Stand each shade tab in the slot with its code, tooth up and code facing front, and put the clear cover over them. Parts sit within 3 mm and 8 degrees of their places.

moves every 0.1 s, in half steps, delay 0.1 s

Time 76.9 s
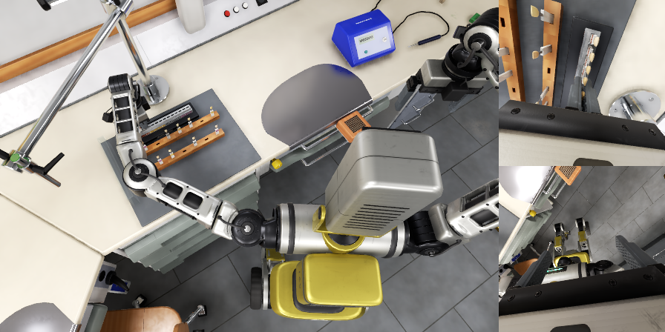C567 R601654353500600500600500496110e643634305 L410742394500600500447500585004e432693326

L500512500
L500508500
L500504500
hold
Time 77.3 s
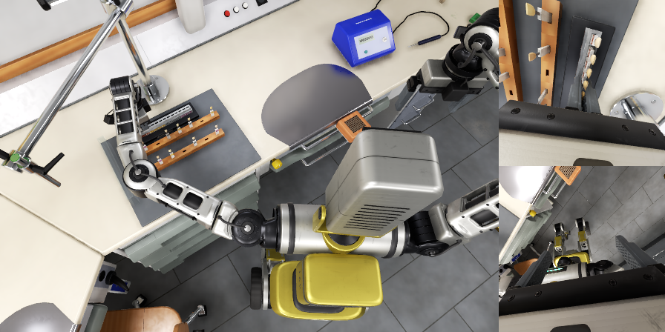C567 R601654353500600500600500496110e643634305 L410744394500600500447500585004e432693325

hold
L500500500500500500516
hold
hold
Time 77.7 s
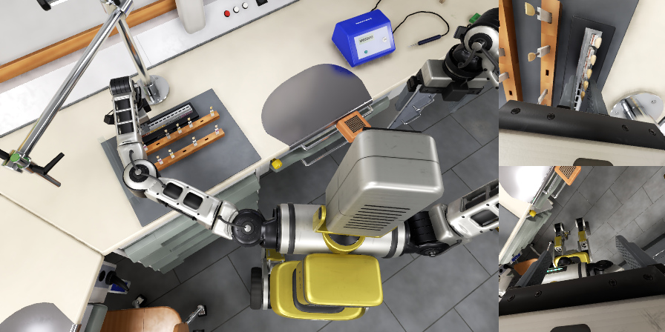C567 R601654353500600500600500496110e643634305 L410744394500600500447500585020e432693325

hold
L500490500
L500472500
L502446500
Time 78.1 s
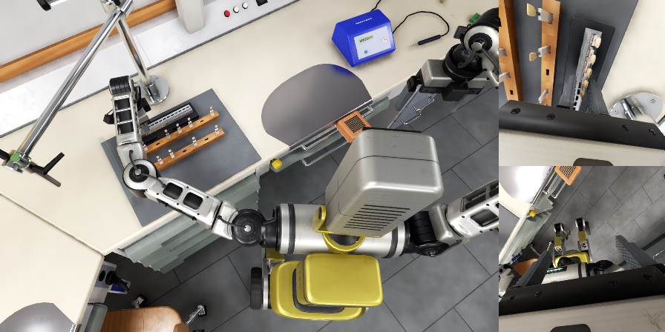C567 R601654353500600500600500496110e643634305 L410743394500600500447500585020e432693325

L508422501
L526418500
L558442499
L582472499
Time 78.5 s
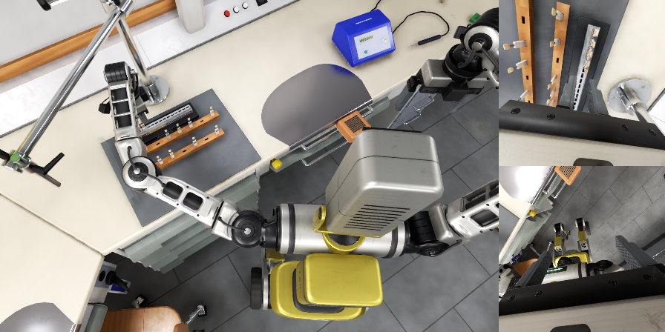C567 R601654353500600500600500496110e643634305 L414727394500600500447500585020e433689326

L594492499
L594508499e497496490
L586526498e497500494
L566536498
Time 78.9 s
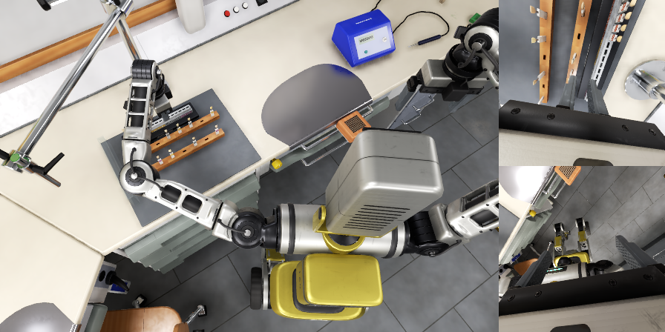C567 R601654353500600500600500496110e643634305 L434727394499600500447499585020e432689324

L536538499
L514530499
L504516500
hold
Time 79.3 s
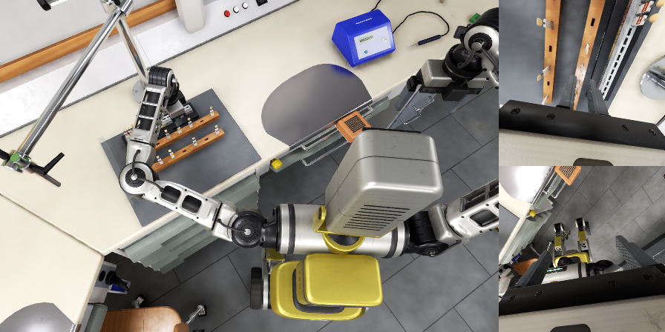C567 R601654353500600500600500496110e643634305 L441733393500600500447500585020e432690323

hold
L498530500
L498562500
L498570500
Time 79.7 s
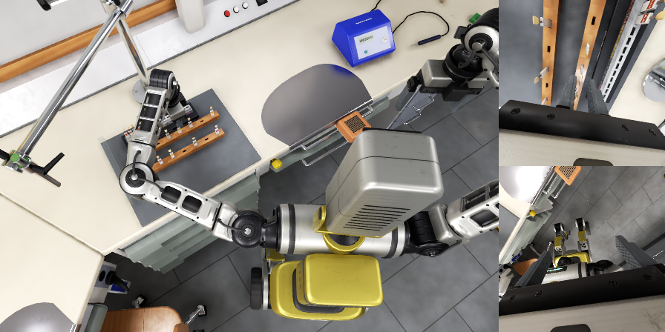C567 R601654353500600500600500496110e643634305 L441738393500600500447500585020e431691323

L500556500
L500532500
L500514500
hold
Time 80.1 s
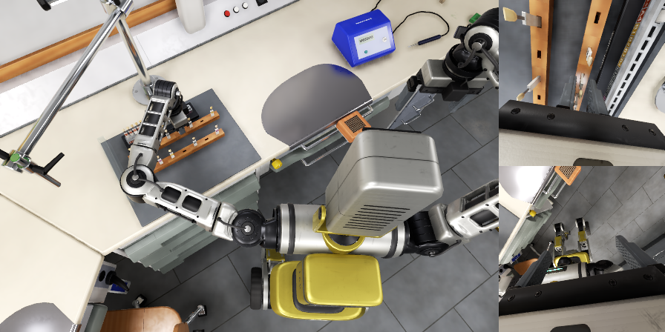C567 R601654353500600500600500496110e643634305 L440748393500600500447500585020e431694322

hold
L500498500500500500480
hold
hold
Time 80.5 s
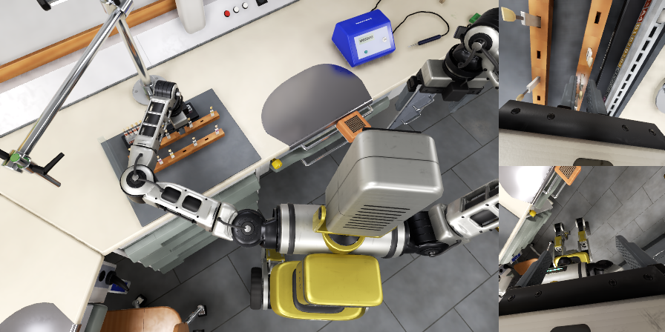C567 R601654353500600500600500496110e643634305 L440748393500600500447500585005e431694322

hold
L500496500
L500474500
L498446500
L488420501
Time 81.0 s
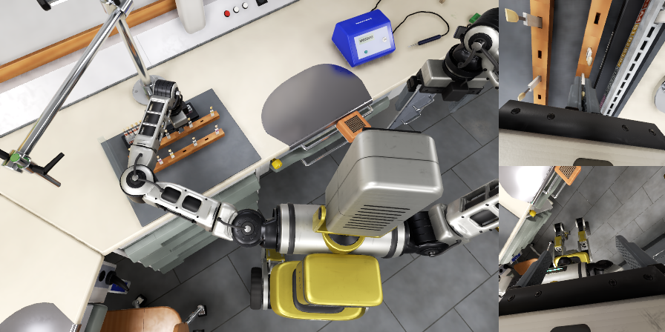C567 R601654353500600500600500496110e643634305 L440746393500600500447500585004e431694322

L472410503
L436438506
L402478509
L390508510e508492519
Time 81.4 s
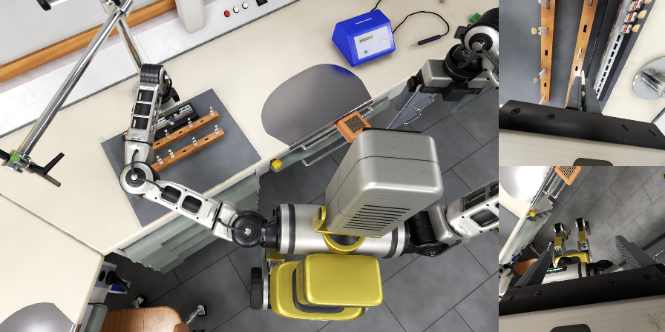C567 R601654353500600500600500496110e643634305 L433730394500600500447500585004e432690324

L400520509e510494523
L436530506e507502511
L472538503
L492528501
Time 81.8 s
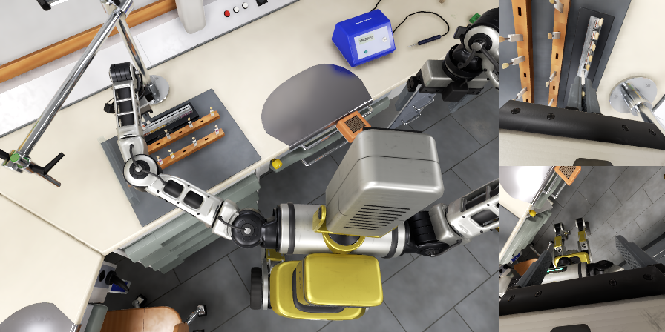C567 R601654353500600500600500496110e643634305 L414733396501600500447501585004e434690328

hold
hold
hold
hold
L498504500
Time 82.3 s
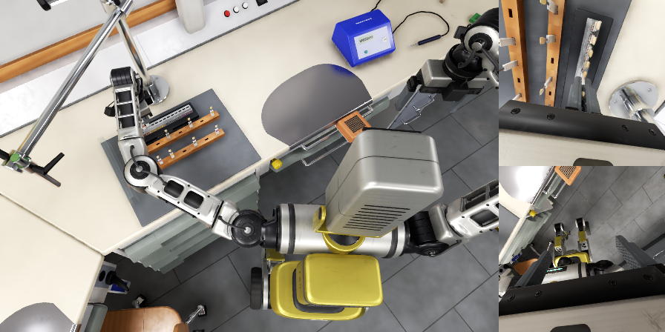C567 R601654353500600500600500496110e643634305 L413736396500600500447500585004e433691327

L498508500
L500510500
L500512500
L500512500
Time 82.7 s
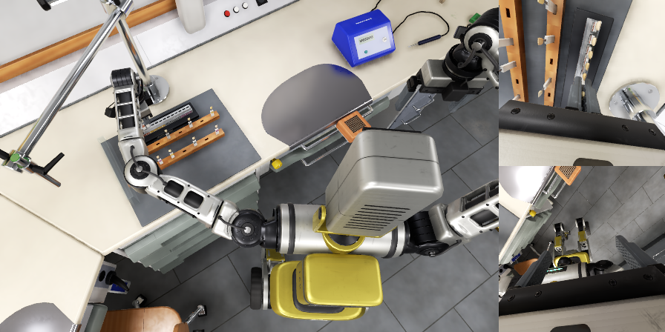C567 R601654353500600500600500496110e643634305 L413738396500600500447500585004e433691327

L500512500
L500512500
L500512500
L500512500
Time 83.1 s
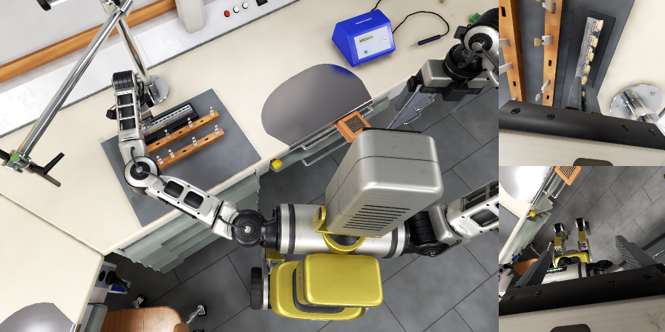C567 R601654353500600500600500496110e643634305 L413740396500600500447500585004e433692327

L500512500
L500512500
L500512500
L500510500
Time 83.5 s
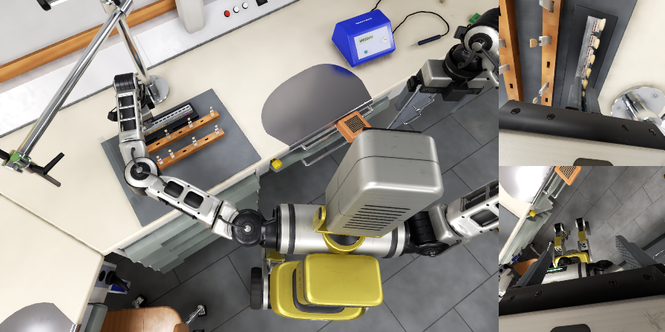C567 R601654353500600500600500496110e643634305 L413743396500600500447500585004e433693327

L500506500
hold
hold
L500502500500500500516
hold
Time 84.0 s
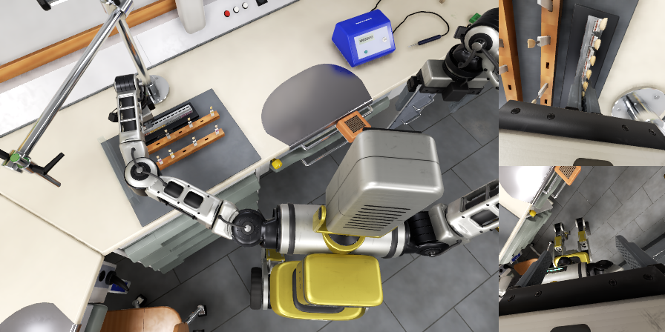C567 R601654353500600500600500496110e643634305 L413744396500600500447500585004e433693327

L500500500
hold
L500490500
L500468500
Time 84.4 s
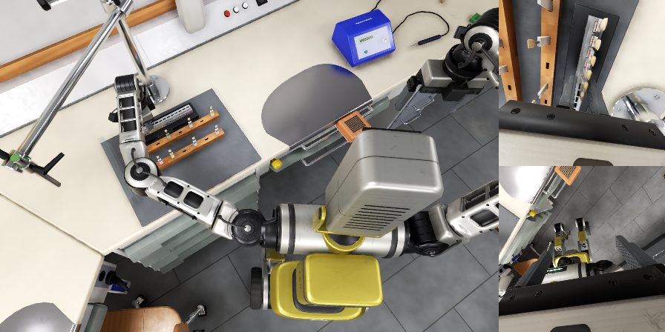C567 R601654353500600500600500496110e643634305 L413744396500600500447500585020e433693326

L502440500
L506412495
L516406482
L538434454
